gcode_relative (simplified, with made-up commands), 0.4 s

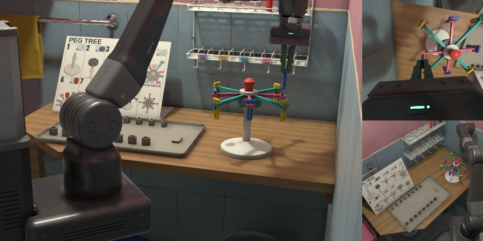R 672 47 263, -3 2 -100, -86 50 4, 7. Base. Camera -300 -1207 609, 43 85 -31, 90 -45 1

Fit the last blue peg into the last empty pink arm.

G91 G1 X0.4 Y0.0 Z-10.7 A0.0 B0.0 C0.0 S0.0
